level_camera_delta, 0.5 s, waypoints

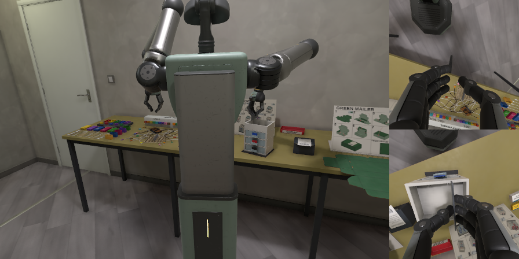R 367 407 1454, -9 99 7, -79 -11 60, 0, tips 0 -8 144, 23 7 146, 0 7 146, -23 6 146. L -250 324 1352, -1 100 1, -100 -1 9, 15, tips 0 17 144, 23 -15 146, 0 -16 146, -23 -15 146. Base. Camera 659, -1 32 95, 100 4 0

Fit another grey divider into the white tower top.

R509518505500500499500t500524486i500488495m500486493r500485493 L500500500500500500501t500500500i500500500m500500500r500499500 B500500500
